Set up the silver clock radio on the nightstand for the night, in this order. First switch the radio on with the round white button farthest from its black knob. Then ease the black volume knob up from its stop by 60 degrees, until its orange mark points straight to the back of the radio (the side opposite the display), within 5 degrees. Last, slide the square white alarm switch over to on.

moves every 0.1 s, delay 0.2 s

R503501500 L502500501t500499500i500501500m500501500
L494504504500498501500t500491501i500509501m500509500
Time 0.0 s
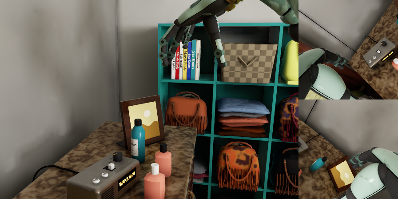C513 R535511457500600500409500541080t513490603i518589604m503590605e601499446 L517514379500600500591500459080t513510603i518411604m503411605e560508336

R502501501 L481511509501495502500t500488501i500513501m500512500
L470519513502492504500t500486501i500513501m500512500
L464523516503490506500t500488500i500512500m500512500
L462526516504488507500t500496500i500502500m500501500
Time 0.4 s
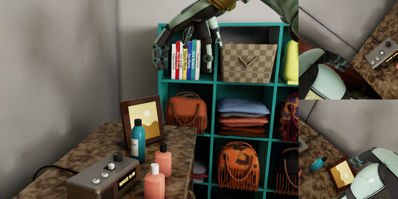C513 R535511457500600500409500541080t513490603i518589604m503590605e601500446 L511517381498600501593502464067t513501605i518422605m504420605e559509337

L462527516505486507500t501482498i500511499m500507499
L463527516505485508500t500499500i500500499m500502500
L464528516505484509500t501484498i500511499m500508499
L465530516505484508500t499504500i500499500m500503500
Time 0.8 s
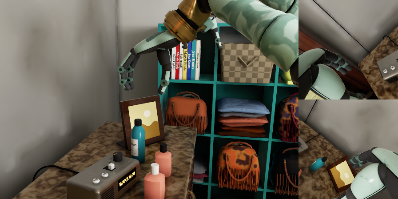C513 R535511457500600500409500541080t513490603i518589604m503590605e601500446 L494529388489599505598512483043t513487604i518433605m504428605e553512341

L465532516505484508500
L467535515505484509500
L469537514505485509500i500498500
L471539513504486508500
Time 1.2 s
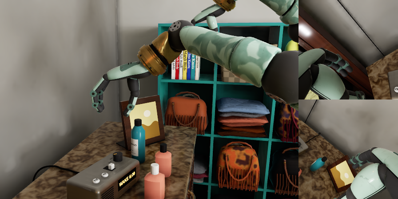C513 R535511457500600500409500541080t513490603i518589604m503590605e601500446 L478542395476597508597524507042t513487604i518433605m504432605e547517349

L474541512504487507500
L479543510504489506500
L485544507503492504500
L492538504501496502500
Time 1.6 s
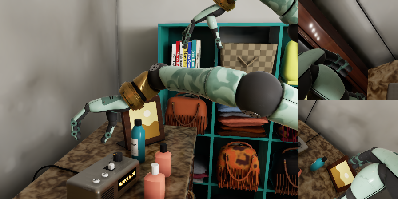C513 R535511457500600500409500541080t513490603i518589604m503590605e601500446 L466557400466594508591531526044t512489604i518432605m504432605e542525362

L497529502
L501517500
L503507500500500501500
hold
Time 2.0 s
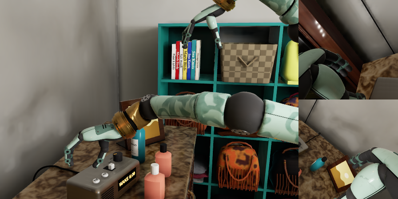C513 R535511457500600500409500541080t513490603i518589604m503590605e601500446 L460574403462592507588534533044t512489604i518432605m504432605e540535369

hold
hold
hold
L503499499
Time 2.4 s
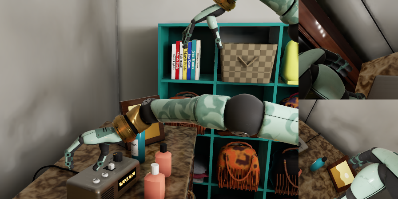C513 R535511457500600500409500541080t513490603i518589604m503590605e601500446 L460576403461592507588534533044t512489604i518432605m504432605e540536369

L505499499
hold
L504499499
hold
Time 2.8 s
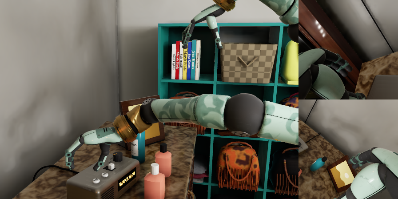C513 R535511457500600500409500541080t513490603i518589604m503590605e601500446 L461576403461592507588534533044t512489604i518432605m504432605e540536369

L503499500
hold
L502505500
L501513500
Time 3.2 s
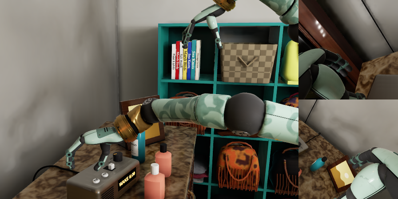C513 R535511457500600500409500541080t513490603i518589604m503590605e601500446 L461575403461592507588534533044t512489604i518432605m504432605e540535368

L501515500
L502512499
L503509500
L503508500
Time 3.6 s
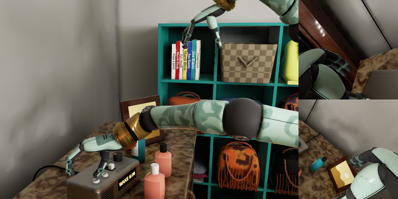C513 R535511457500600500409500541080t513490603i518589604m503590605e601500446 L460580403461592507588534533044t512489604i518432605m504432605e539538369

L503506500
L502507499
Lt500503501
Lt500504501
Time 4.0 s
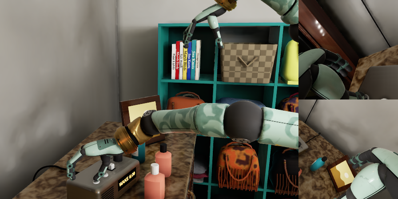C513 R536510457500600500409500541080t513490603i518589604m503590605e601500446 L461582403461592508588534533042t513487604i518432605m504432605e539539370

Lt500506501
hold
Lt499507501
L500499500t499508500
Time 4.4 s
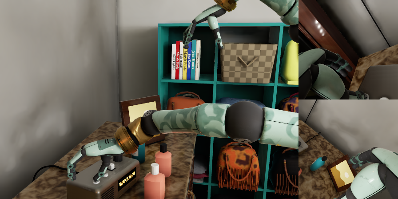C513 R536511457500600500409500541080t513490603i518589604m503590605e600500446 L461582403462592508588534533041t513486604i518432605m504432605e539540370

L500490501t499508500
L505482508504497502500t499508500
L512479517509493503500t500504500
L517484523511491504500t500498500
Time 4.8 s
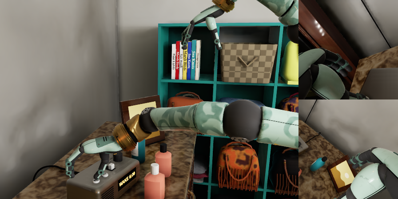C513 R534511457501600500409501541080t513490603i518589604m503590605e600500446 L460580403462592508588533534047t512492604i518432605m504432605e539539370

L518493525512490504500t501496500
L516499524513490503500
L514502523513490503500
L514503522512490503500
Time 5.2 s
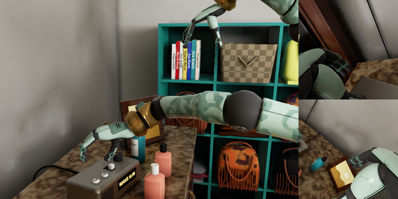C513 R535510457500600500409500541080t513490603i518589604m503590605e601499446 L466575414455588518580531551046t513491604i518432605m504432605e541536374

L515503523512490503500t500499500
L516503525513490504500
L517503526513491504500
L516505523509493503500
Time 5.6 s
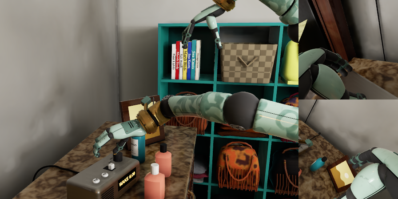C513 R535511457500600500409500541080t513490603i518589604m503590605e601500446 L471576424448581526570522568045t513490604i518432605m504432605e544538383

L513506519505495501500
L509505511503498500500
hold
hold
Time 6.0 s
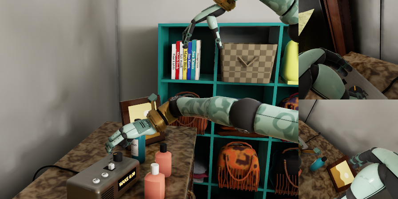C513 R535511457500600500409500541080t513490603i518589604m503590605e601500446 L476578434443576530562516577045t513490604i518432605m504432605e550544394

hold
hold
hold
L503506497t500495500i500505500m500505500
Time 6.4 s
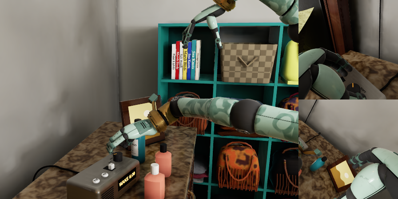C513 R535511457500600500409500541080t513490603i518589604m503590605e601500446 L476578435443576531562515577045t513490604i518432605m504432605e551544395

L503513496
L503514496t500495500i500505500
L502511496t500496500i500505500m500504500
L503506497t500496500i500505500m500504500
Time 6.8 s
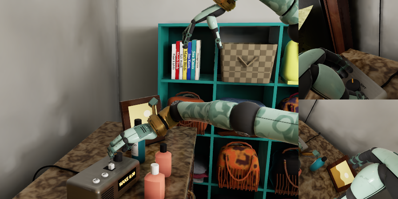C513 R535511457500600500409500541080t513490603i518589604m503590605e601500446 L476582435443576531562515577037t513486604i518436605m504436605e550546395

Lt500496500i500504500m500504500
R503501499 Lt500496500i500504500m500504500
Lt500496500i500504500m500504500
L503500497t500496500i500504500m500504500
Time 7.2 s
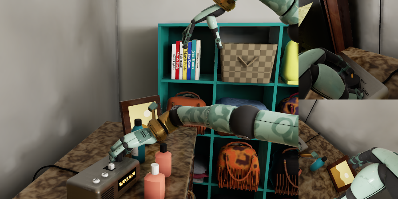C513 R535511457500600500409500541080t513490603i518589604m503590605e601500446 L476584435443576531562515577027t513481605i518442605m504441605e551548395

Lt499500500i500499500m500504500
Li500499500m500504500
Lt500495499i500504499m499500500
Lt501488497i500508498m500501499
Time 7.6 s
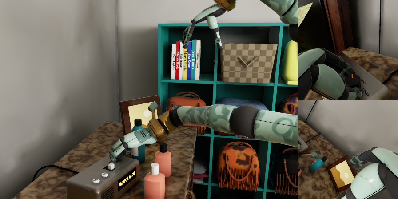C513 R535511457500600500409500541080t513490603i518589604m503590605e601499446 L476584435443576531562515577024t513480605i518443605m504445605e551548395

Lt501486497i500508498m500502499
L502500498500503501500
L502500497500507501500t500489497m500503499
L501500496500512500500t500489497i499508498m500504499
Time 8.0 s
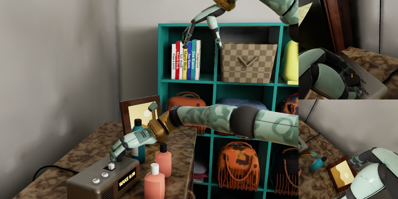C513 R535511457500600500409500541080t513490603i518589604m503590605e601499446 L476584435443576531563515576021t513478604i518444605m503444605e551548395

L501501496500515500500e484492472
L501501496500517500500t500488497
L501501496500518500500t500486497i499509498
L500501497500518500500t500485496i499510497m501504498
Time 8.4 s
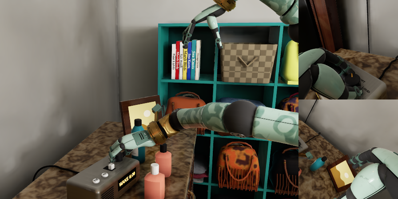C513 R535511457500600500409500541080t513490603i518589604m503590605e601499446 L476584435449576542576516563021t514478604i518444605m503445605e544543386

L500501497500517499500t499484495i500511497
L500501497500517499500
L500500498500518500500
L500500498500518501500
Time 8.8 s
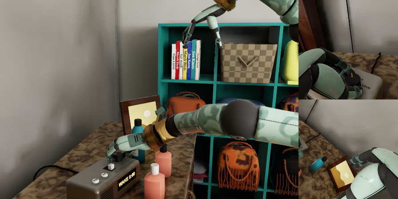C513 R535511457500600500409500541080t513490603i518589604m503590605e601499446 L476585434463576553590515541020t514477604i518444605m504445605e540540375

L500501498500517500500
L500501498499517500500
L500501498499517500500
L500501498500516500500
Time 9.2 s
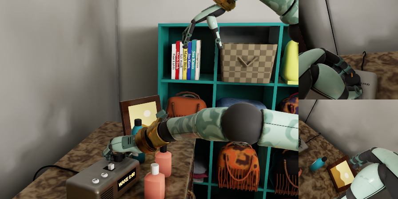C513 R535511457500600500409500541080t513490603i518589604m503590605e601500446 L476585434478576561597515517020t514477604i519444605m504445605e539539367

L500501498500513500500
L500501498500511500500e501503505
L500500499500510501500
L501500500500510501500
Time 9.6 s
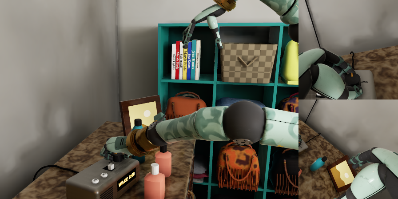C513 R535511457500600500409500541080t513490603i518589604m503590605e601499446 L476585434493576565599514495020t514477604i519444605m504445604e539538366

L501500499500508501500
L502500499500505501500
hold
L503500499500500500500
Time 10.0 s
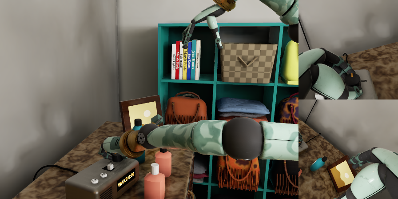C513 R535511457500600500409500541080t513490603i518589604m503590605e601500446 L475585434500576565597515482020t514478604i519445605m504445604e538545364

hold
Lt499490498i499507498m500503499
L503498499t500498500i500502500m500501500
L503494500t500501500i500499500m500499500
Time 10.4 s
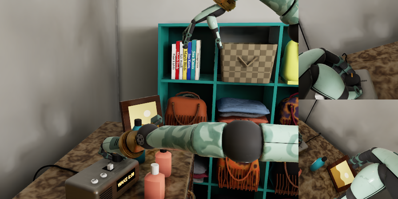C513 R535511457500600500409500541080t513490603i518589604m503590605e601500446 L475585434501576565597515481020t514478604i519445605m504445604e538546364

L503487500t500502500i500498500m500497500
L503480497499499499500t500502500i500496500m500496500
L500478488497497497500t500504499i500493500m500494500
L496483481495495496500t500506500i500492500m500493501
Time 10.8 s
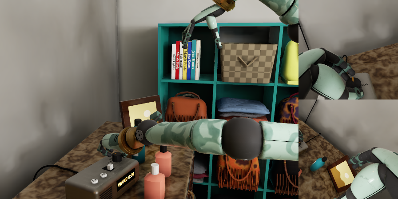C513 R535511457500600500409500541080t513490603i518589604m503590605e601500446 L475581434501576565597515481025t513481605i519443605m504443605e538544363

L493493475494495495500
L492502473495495495500i499497500
L494506478497497497500t499501500m500498500
L498507486498498498500
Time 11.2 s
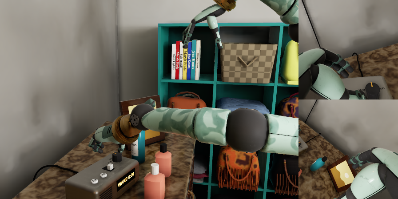C513 R535511457500600500409500541080t513490603i518589604m503590605e601499446 L472576426502580560599508486037t513486604i519435606m504436605e538540361

L501504494
hold
hold
hold
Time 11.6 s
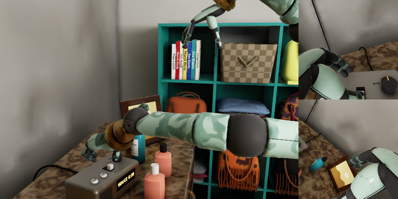C513 R535511457500600500409500541080t513490603i518589604m503590605e601499446 L469578419503582558599504490039t513486605i518434606m504434605e538542360

L503505499499500498500
L502512499499500496500
L503513500500500496500
L503511500
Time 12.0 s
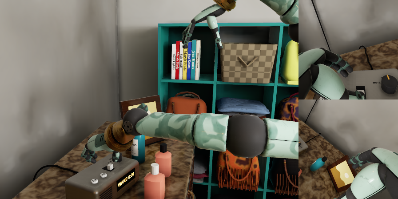C513 R535510457500600500409500541080t513490603i518589604m503590605e601499446 L469580419504582557599502490039t513486605i518434606m504434605e538542361

L504508500
L504506499
L504505499m499500500
L504506500499500500500
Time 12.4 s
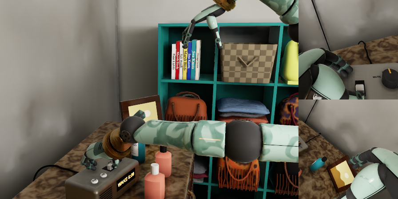C513 R535510457500600500409500541080t513490603i518589604m503590605e601499446 L469584419506582558599499490039t513486605i518434606m504434605e538546364

hold
Lm498501501
hold
hold
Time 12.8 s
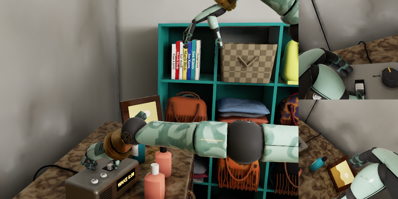C513 R535511457500600500409500541080t513490603i518589604m503590605e601500446 L469584419505582557599501490040t513487604i518434606m505434604e538546364

L502505500499498498500t500496500i500505500m498503501
L501505501499495498500t500495500i500506500m499511501
L501505501500494499500t500495500i500506500
L501506501500494499500t501500500i500506500m499504501
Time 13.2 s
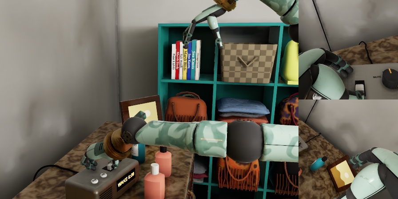C513 R535511457500600500409500541080t513490603i518589604m503590605e601500446 L469584420504582557600500492036t512485605i518437606m505435604e538546365

L500506501499494498500m499505500
L500506501499495498500t502484497i500509498m499504499
L500506501499497499500t504467491i499517494m499508497
Lt506458483i499522490m499512496
